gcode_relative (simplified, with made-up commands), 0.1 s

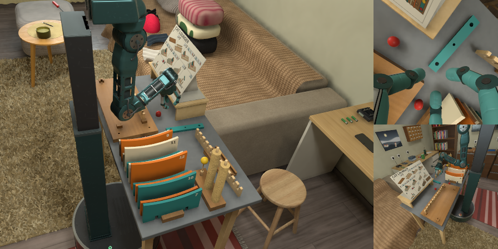R 322 167 943, 24 2 -97, 19 -98 2, 36, tips 0 -27 152, 23 13 153, -22 13 152. Base. Camera -171 -1108 2014, 32 68 -66, 93 -34 11

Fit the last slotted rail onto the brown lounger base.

G91 G1 X5.4 Y-11.3 Z-2.4 A0.0 B-0.2 C-4.0 S35.5
